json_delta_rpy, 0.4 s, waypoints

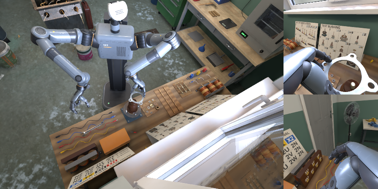R 579 -214 324, 55 34 -76, 52 -86 -1, 72, tips 17 2 124, 28 91 125, 6 91 124, -13 40 66. L 437 187 305, 44 -11 -89, -18 -98 3, 61, tips 17 6 124, 28 -99 125, 6 -45 63, -14 -43 57. Base. Camera 987 66 1344, -46 13 -88, 4 99 12

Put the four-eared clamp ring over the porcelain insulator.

{"right": {"position": {"x": -0.7, "y": 0.7, "z": 0.5}, "rotation": {"roll": 0.0, "pitch": 0.0, "yaw": 0.1}, "thumb": {"thumb_x": 0.1, "thumb_y": 0.3, "thumb_z": 0.0}, "index": {"index_x": -0.4, "index_y": -0.1, "index_z": -0.1}, "middle": {"middle_x": 0.0, "middle_y": 0.2, "middle_z": 0.0}, "ring": {"ring_x": -0.1, "ring_y": 0.0, "ring_z": 0.1}}, "left": {"position": {"x": 11.0, "y": -22.9, "z": -4.6}, "rotation": {"roll": -0.4, "pitch": -0.2, "yaw": -0.1}, "grip": 0.48, "thumb": {"thumb_x": 2.7, "thumb_y": -20.1, "thumb_z": 2.7}, "index": {"index_x": -1.9, "index_y": 19.2, "index_z": 2.0}, "middle": {"middle_x": 0.0, "middle_y": 0.0, "middle_z": -0.1}, "ring": {"ring_x": 0.1, "ring_y": -0.1, "ring_z": 0.0}}, "base": {"forward": -0.1, "left": 0.0, "turn_left": 0.0}}
